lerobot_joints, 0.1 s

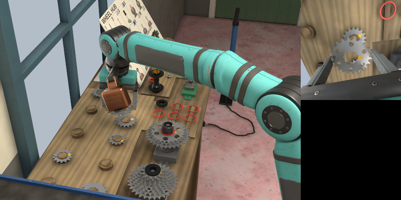R joints 23 14 84 0 82 -125, 743 -285 94, 1 0 -100, -98 -21 -1, 90. Base. Camera 262 747 896, 28 -77 -57, -94 -34 0
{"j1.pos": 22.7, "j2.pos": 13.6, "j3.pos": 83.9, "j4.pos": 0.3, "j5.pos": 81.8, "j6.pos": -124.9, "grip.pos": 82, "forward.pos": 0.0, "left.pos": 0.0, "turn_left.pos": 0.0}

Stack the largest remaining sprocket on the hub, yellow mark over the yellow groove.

{"j1.pos": 23.0, "j2.pos": 7.8, "j3.pos": 89.5, "j4.pos": 0.3, "j5.pos": 82.1, "j6.pos": -128.2, "grip.pos": 72, "forward.pos": 0.0, "left.pos": 0.0, "turn_left.pos": 0.0}
